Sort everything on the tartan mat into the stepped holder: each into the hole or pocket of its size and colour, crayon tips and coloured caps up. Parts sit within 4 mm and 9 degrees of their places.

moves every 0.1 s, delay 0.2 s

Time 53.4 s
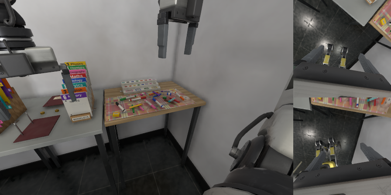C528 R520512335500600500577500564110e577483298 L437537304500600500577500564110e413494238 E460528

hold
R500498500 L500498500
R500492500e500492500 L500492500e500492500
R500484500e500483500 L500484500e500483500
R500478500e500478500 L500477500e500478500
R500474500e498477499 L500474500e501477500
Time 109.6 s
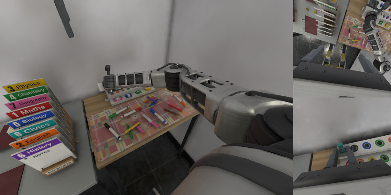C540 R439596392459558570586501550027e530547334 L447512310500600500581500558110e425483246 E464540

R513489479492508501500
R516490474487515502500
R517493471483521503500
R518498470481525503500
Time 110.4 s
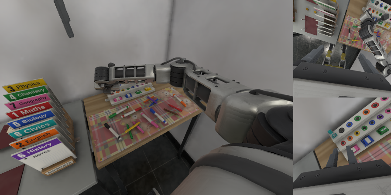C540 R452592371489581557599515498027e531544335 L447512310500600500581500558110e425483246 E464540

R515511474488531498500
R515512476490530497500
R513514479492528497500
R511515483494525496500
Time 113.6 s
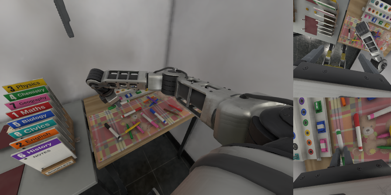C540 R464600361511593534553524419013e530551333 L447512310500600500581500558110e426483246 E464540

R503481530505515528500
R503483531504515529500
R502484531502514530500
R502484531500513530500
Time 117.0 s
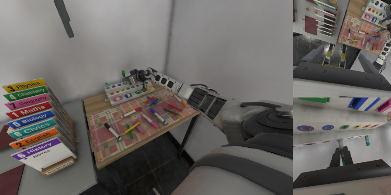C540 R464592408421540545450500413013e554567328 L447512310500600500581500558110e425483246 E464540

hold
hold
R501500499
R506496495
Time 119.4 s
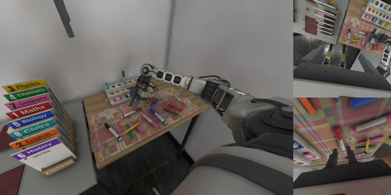C540 R482605353459587472557500418028e565559330 L447512310500600500581500558110e425483246 E464540

hold
hold
R500508500
R499516500
R499517499
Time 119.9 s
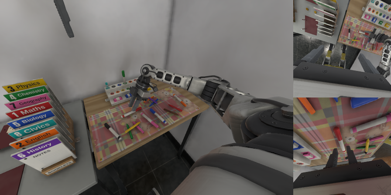C540 R482606353459587472557500418028e565559329 L447512310500600500581500558110e425483246 E464540

R500513500
R501508500
hold
hold
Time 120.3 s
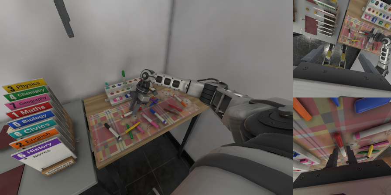C540 R481612353459587472557500418028e565562329 L447512310500600500581500558110e425483246 E464540

hold
R500500500500500500483
hold
hold
hold
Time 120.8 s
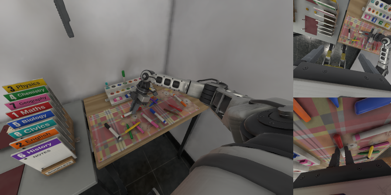C540 R481612352459587472557500418013e565562329 L447512310500600500581500558110e425483246 E464540

R500495502501500500500
R500486504503499501497
R500478510508495503500
R501475518515491505500
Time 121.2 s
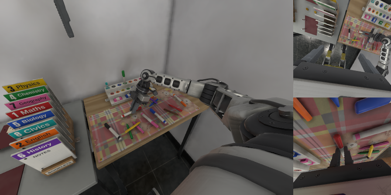C540 R481608354458587475558504419013e565561329 L447512310500600500581500558110e425483246 E464540

R501475525522487506500
R501476530527484506500
R501478533529483505500
R501480535530483504500
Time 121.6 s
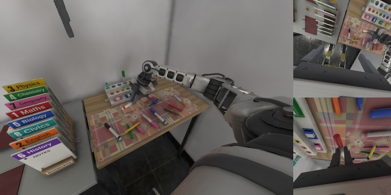C540 R482599363454589493570531435013e568556330 L447512310500600500581500558110e425483246 E464540

R501482535530483502500
R502482536531484499500
R502484536531484497500
R501486536531485495500
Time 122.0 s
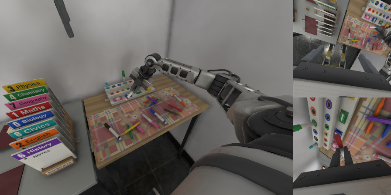C540 R482589381450583524581555481013e571553330 L447512310500600500581500558110e425483246 E464540

R501486537531486493500
R501487537531487491500
R501489536530488490500
R501490536530488488500
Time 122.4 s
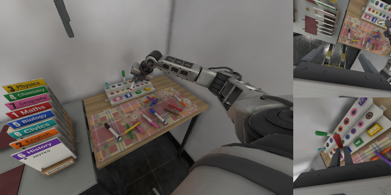C540 R483584397451571550587544523013e571551331 L447512310500600500581500558110e425483246 E464540

R500491535529490487500
R499495531526493487500
R499499526520495489500
R499501522515496492500
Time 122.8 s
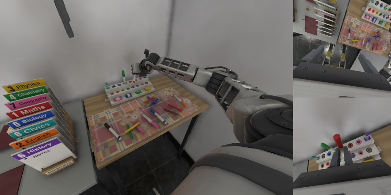C540 R483581410454557568588515546013e567552332 L447512310500600500581500558110e425483246 E464540

R499503517509498494500
R498505510504500498500
R499504505
R500503502500500500500
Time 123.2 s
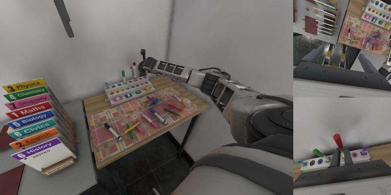C540 R482582418456550575586500550013e563553332 L447512310500600500581500558110e425483246 E464540

hold
hold
R499501499
R499502499
R499503500
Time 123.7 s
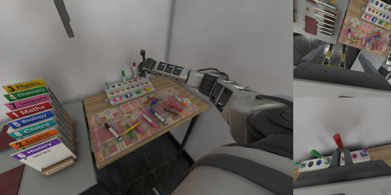C540 R482583418456550575586500550013e563553332 L447512310500600500581500558110e425483246 E464540

R500505500
R500508500
R501510500
R500513500
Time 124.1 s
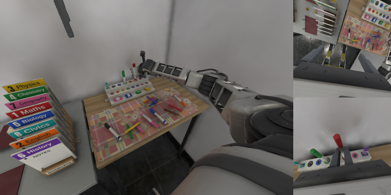C540 R482585418456550575586500550013e562554332 L447512310500600500581500558110e425483246 E464540

R500514500
R500512500
R500509500
R500505500
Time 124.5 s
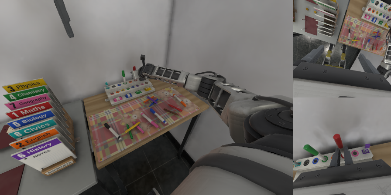C540 R482590418456550575586500550013e562556332 L447512310500600500581500558110e425483246 E464540

hold
hold
R500500500500500500515
hold
hold
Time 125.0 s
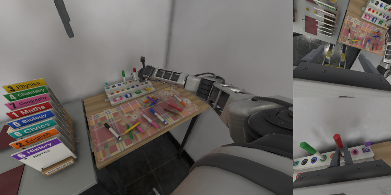C540 R482591418456550575586500550013e561557331 L447512310500600500581500558110e425483246 E464540

hold
R501499499
R506495493
R513491486499500500500
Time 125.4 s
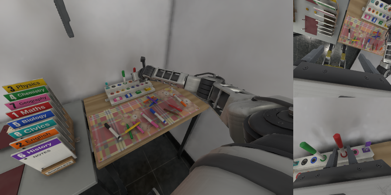C540 R482591418456550575586500550028e562557331 L447512310500600500581500558110e425483246 E464540

R524491479497501499500
R535494474495501497500
R545497471493501496500
R551501470492502496500
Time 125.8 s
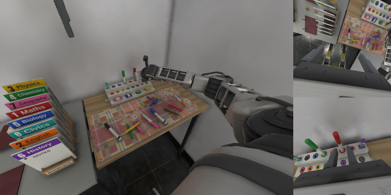C540 R490588411458553574587500550028e574553328 L447512310500600500581500558110e426483246 E464540

R554505471491502496500
R555508472491502496500
R555510473491502496500
R555512474491502495500
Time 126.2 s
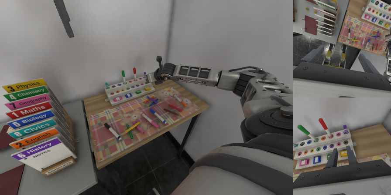C540 R512589398463563568588501547028e594543319 L447512310500600500581500558110e425483246 E464540

R555514475491503495500
R553516476491503496500
R547517478492502496500
R540517482493502496500
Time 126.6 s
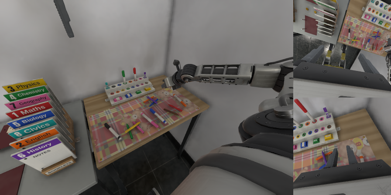C540 R536594387470574560590501543028e606530308 L447512310500600500581500558110e425483246 E464540

R530517487494501497500
R522516490496501498500
R512513495
R505509498
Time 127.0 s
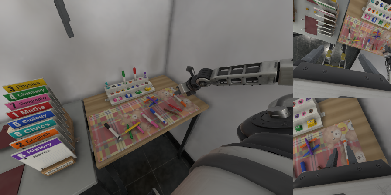C540 R552602380475581554591500542028e609524303 L447512310500600500581500558110e425483246 E464540

R501505499
hold
hold
hold
